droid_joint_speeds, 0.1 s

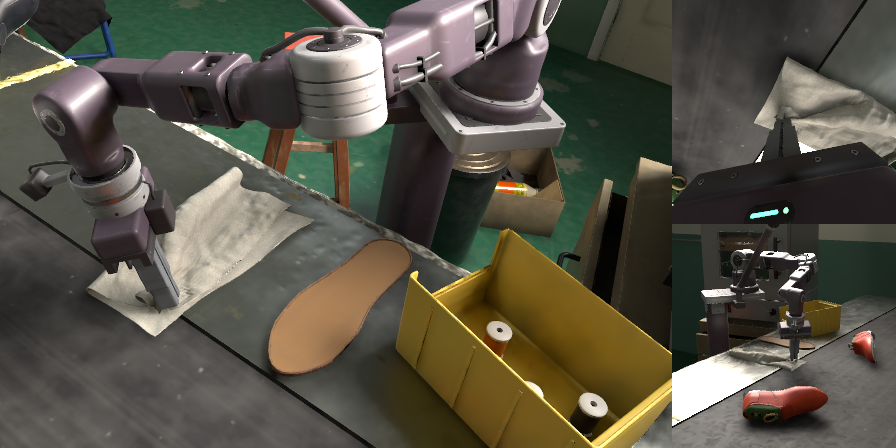R joints 50 88 -73 88 -102 -86 144, 197 -414 799, 5 27 -96, -99 17 0, 2. Camera 756 -446 1380, -71 29 -64, 29 95 11

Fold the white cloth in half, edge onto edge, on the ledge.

[-0.03, 0.01, 0.01, -0.04, 0.01, 0.00, 0.06, 0.78]
